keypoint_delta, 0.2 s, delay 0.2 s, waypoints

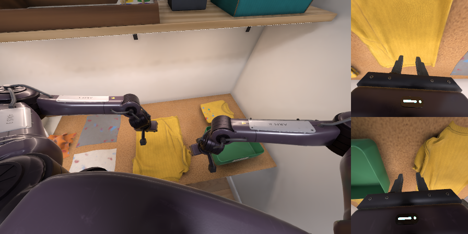R 116 602 219, -9 97 23, -96 -2 -26, 35. L -146 605 341, 3 96 29, -100 2 3, 34. Base. Camera 711, 0 81 59, 100 0 0

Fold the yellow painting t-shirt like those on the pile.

R481515504500499499500499499 L560517559492500496492500505 B500500500
